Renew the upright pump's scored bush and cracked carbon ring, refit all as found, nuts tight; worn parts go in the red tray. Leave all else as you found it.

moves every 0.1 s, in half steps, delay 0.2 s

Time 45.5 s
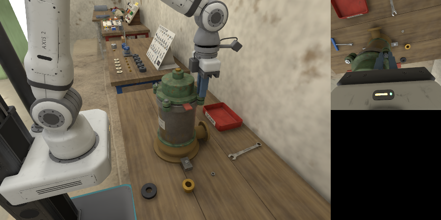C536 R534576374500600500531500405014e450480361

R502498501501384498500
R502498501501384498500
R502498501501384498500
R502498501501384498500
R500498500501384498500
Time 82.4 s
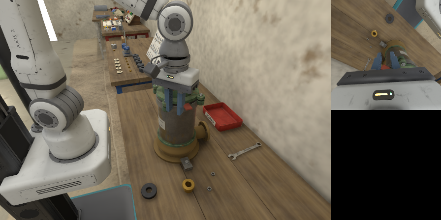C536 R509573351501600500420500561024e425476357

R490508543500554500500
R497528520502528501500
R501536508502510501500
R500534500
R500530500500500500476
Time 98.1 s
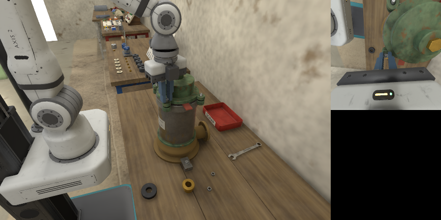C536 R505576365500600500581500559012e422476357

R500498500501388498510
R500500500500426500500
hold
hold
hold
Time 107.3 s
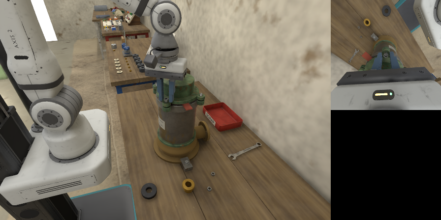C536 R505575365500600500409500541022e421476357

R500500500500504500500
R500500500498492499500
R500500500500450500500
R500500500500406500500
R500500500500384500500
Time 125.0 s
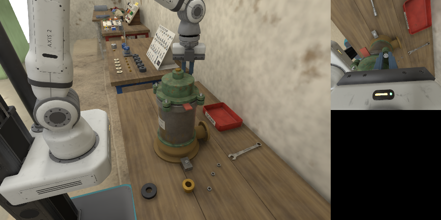C536 R524576404501600500600499508013e447480368

R500500497500378500500
R500500497498378499500
R500500497500378497500
R500500497501378498500
R501500498500388500510
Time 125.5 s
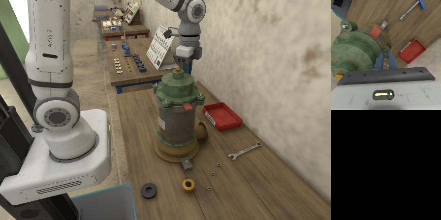C536 R524576404500600500538500593013e447480368

R501500498500428500508
hold
R500498500501494498500
hold
R500500500500500500500
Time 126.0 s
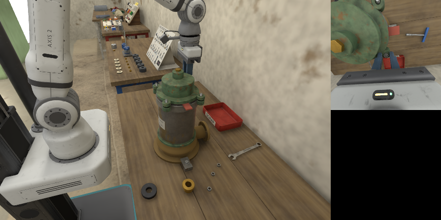C536 R524576403500600500474500597022e447480368

R500500500
hold
hold
R500500500500548500500
R500500500500594500500
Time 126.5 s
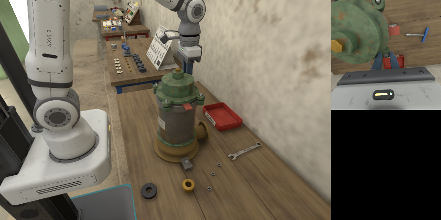C536 R524576403500600500474500596022e447480368

R499502502500614500500
R499500502500616500500
R500500500499616502500
R500500500499616502500
R500502500500616500500
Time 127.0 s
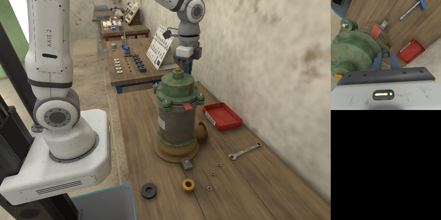C536 R524576404501600500555500584022e447480368

R500500500500616500500
R500500500500616500500
R500500500500616500500
R500500500500616500500
R500498500499616502500
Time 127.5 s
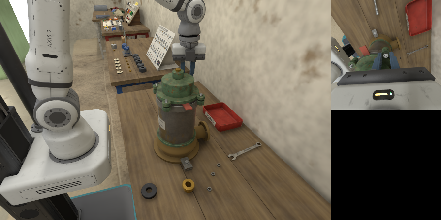C536 R524576404500600500600500494022e447480368

R500500500500616503500
R500500500500616500500
R498500499500616500500
R499498502500616500500
R500500500500616500500
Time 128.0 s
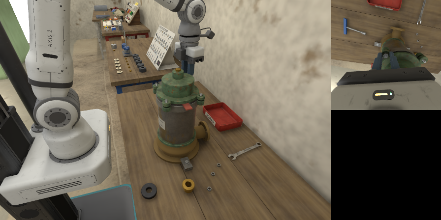C536 R524576404500600500545500411022e447480368

R500500500499616502500
R500500500499616502500
R500500500500616500500
R500500500500616500500
R498498499500618500500
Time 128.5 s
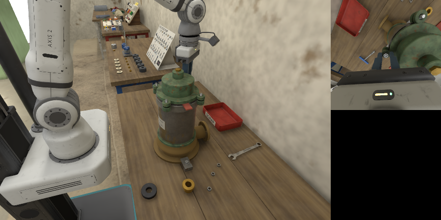C536 R524576404500600500445500416022e447480369

R500500500500618500500
R500500500500616500500
R500500500500616500500
R500500500500616500500
R500500500500616500500
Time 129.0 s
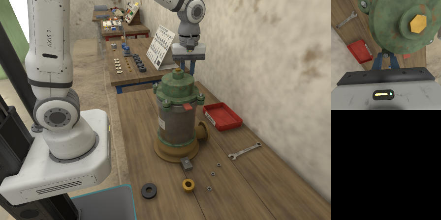C536 R524576404500600500400500506022e447480368

R500498500499608502478
R500498500499570502500
R500500500
R500500500501504498500
hold
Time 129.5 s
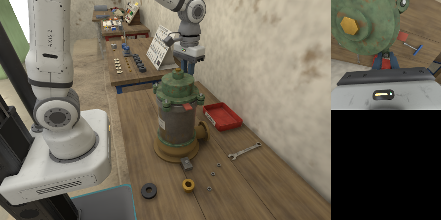C536 R524576404500600500438500578016e447480368

hold
R500500500500492500500
R500500500500450500500
R500500500500404500500
R500500500500380500500
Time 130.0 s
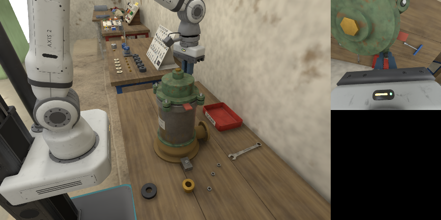C536 R524576404500600500434500575012e447480368

R500500500500376500500
R500500500500376500500
R500500500501376498500
R500500500501376498500
R500500500501376498500
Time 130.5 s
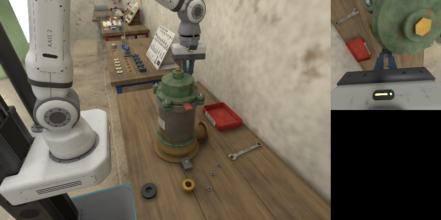C536 R524576404500600500403500477012e447480368

R500500500500376500500
R500500500500376500500
R500500500500376500500
R500500500500376500500
R500500500501376498500
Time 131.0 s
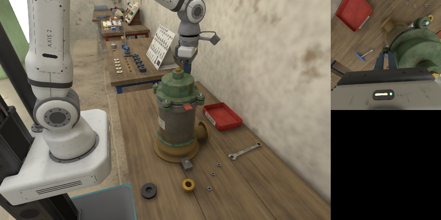C536 R524576404500600500478500403012e447480368

R500500500501376498500
R500500500501376498500
R500500500500374500500
R499500502500374500500
R499500502500376500500
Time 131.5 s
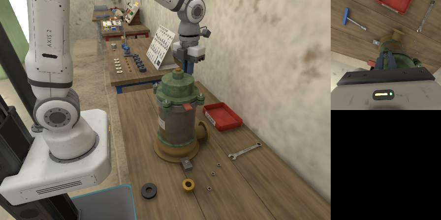C536 R524576404500600500578500438012e447480368

R499500502500376500500
R499500502501376498500
R499500502501376498500
R499500502501376498500
R499500502500376500500
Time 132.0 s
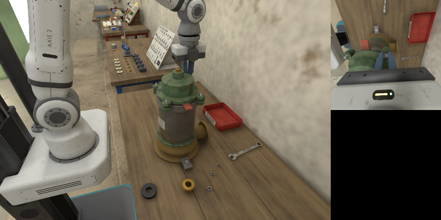C536 R524576404500600500590500543012e447480368

R499500502500384500510
R499500502500424500500
hold
hold
hold
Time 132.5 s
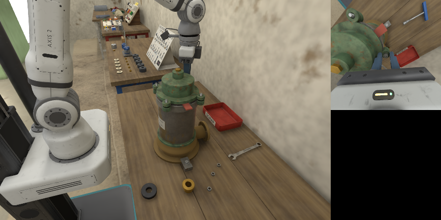C536 R524576404500600500523500597022e447480368

hold
R500498500500550500500
R501498498500598500500
R501500498500622500500
R500500500500624500500
R498500499500624500500
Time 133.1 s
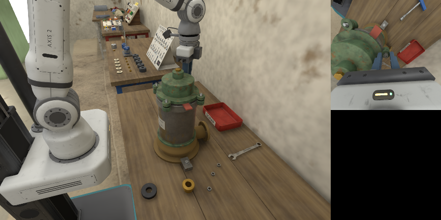C536 R524576404500600500554500584022e447480368

R498500499500622500500
R500500500500622503500
R500500500500624503500
R500500500499624502500
R500500500498624499500
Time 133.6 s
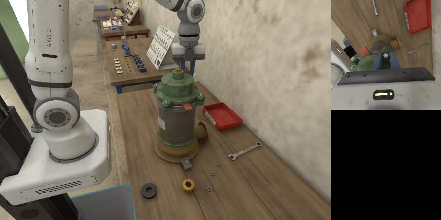C536 R524576404500600500599500489022e447480368

R500500500500624500500
R500500500500624500500
R500498500499624502500
R500498500499622502500
R500500500500622500500
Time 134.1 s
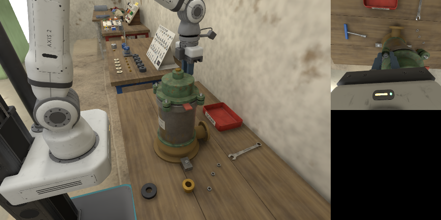C536 R524576403500600500534500406022e447480368

R500500500500624500500
R499500502500624500500
R500500500500624500500
R500500500500624500500
R498498499500624500500
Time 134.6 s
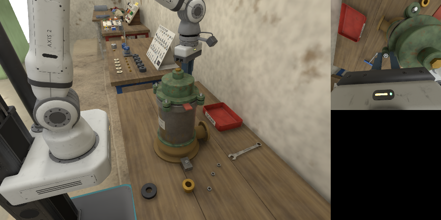C536 R524576404500600500430500428022e447480368

R500500500500624500500
R500500500500624500500
R500500500500622500500
R500500500500614500478
R500500500500574500500
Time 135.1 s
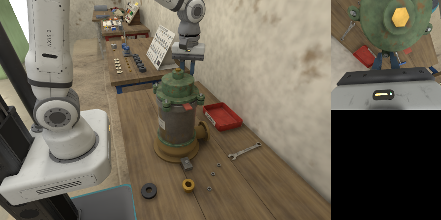C536 R524576404500600500405500531022e447480368

R500500500500530500500
hold
R500500500500492500500
R500500500500450500500
R500498500500404500500
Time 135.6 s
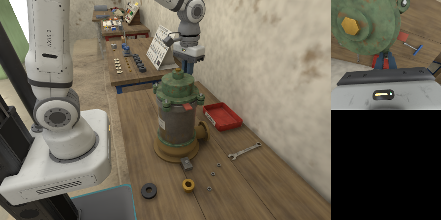C536 R524576404501600500436500577012e447480368

R500498500500380500500
R500498500500376500500
R500498500500376500500
R500498500501376498500
R500498500501376498500
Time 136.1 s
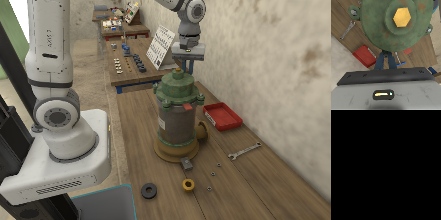C536 R524576404500600500400500508012e447480368

R500498500500376500500
R500498500500376500500
R500498500501376498500
R500498500501376498500
R500498500500376500500
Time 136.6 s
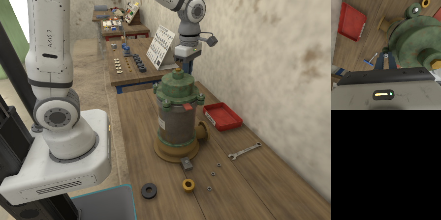C536 R524576404500600500449500414012e447480368

R500498500500374500500
R500498500501374498500
R500498500501376498500
R500498500500376500500
R500498500500376500500
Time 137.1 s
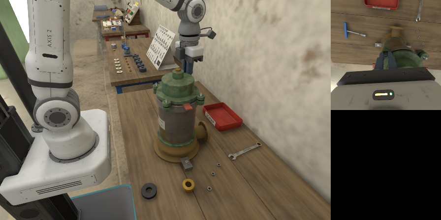C536 R524576404500600500556500417012e447480368

R500498500501376498500
R500498500501376498500
R500498500500376500500
R500498500500376500500
R500498500501376498500
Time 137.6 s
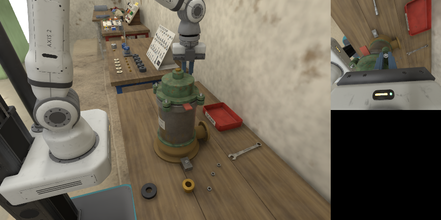C536 R524576404500600500599500514012e447480368

R500498500501376498500
R500498500500384500510
R500498500500424500500
hold
R498500499
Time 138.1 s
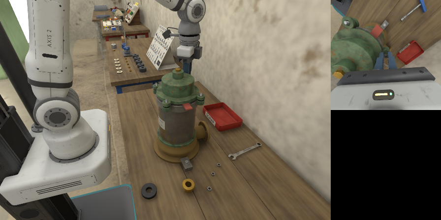C536 R524576404500600500532500595012e447480368

hold
hold
hold
R500500500500548500500
R500500500500598500500
R500500500500620500500
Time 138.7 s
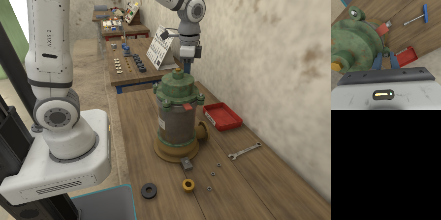C536 R524576403500600500520500598022e447480368

R500500500500622500500
R500500500499624502500
R500500500499624502500
R500500500500622500500
R500500500500622500500
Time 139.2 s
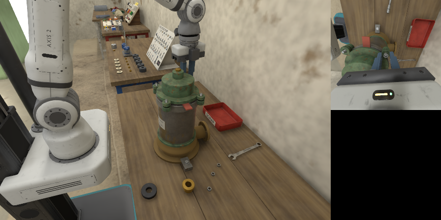C536 R524576403500600500593500536022e447480368

R500498500500622500500
R500500500499624502500
R499500502500624500500
R500500500500622500500
R500498500502622501500
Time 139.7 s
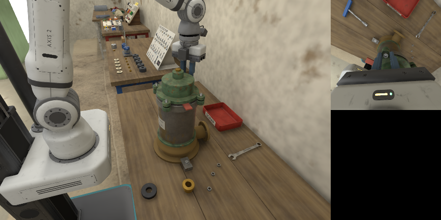C536 R524576403500600500574500433022e447480368

R500500500502622501500
R500500500499622502500
R498500499499624502500
R500500500500624500500
R500500500500622500500
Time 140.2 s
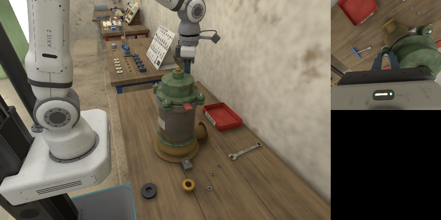C536 R524576404500600500474500404022e447480368

R500498500500622500500
R500500500499622502500
R498500499500624500500
R500500500500624500500
R500498500500622500500
